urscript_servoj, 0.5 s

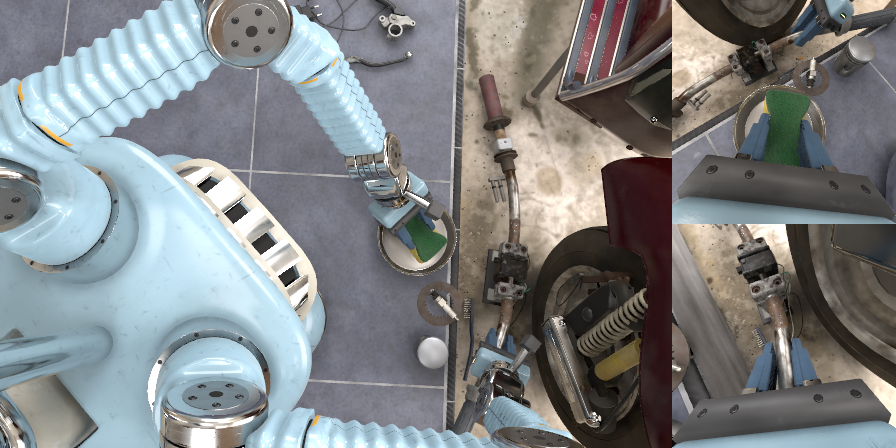R joints 44 67 -12 95 110 26 -4, 445 -460 -25, 47 15 -87, 42 -90 8, 24. L joints -13 81 14 92 55 3 50, 451 -191 81, 2 -60 -80, -100 -3 0, 41. Torso joints 31. Camera 270 -166 1101, 8 8 -99, 74 -67 0
servoj([0.7735, 1.1701, -0.2071, 1.6528, 1.9244, 0.4548, -0.0696]) # right
rq_move(189) # right
servoj([-0.2215, 1.4207, 0.2399, 1.6064, 0.9630, 0.0487, 0.8778]) # left
rq_move(144) # left
set_torso([0.031])

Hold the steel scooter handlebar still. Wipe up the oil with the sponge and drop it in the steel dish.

servoj([0.7740, 1.1715, -0.2073, 1.6532, 1.9249, 0.4546, -0.0699]) # right
rq_move(255) # right
servoj([-0.2121, 1.4903, 0.2425, 1.5428, 0.9513, 0.0464, 0.8638]) # left
rq_move(151) # left
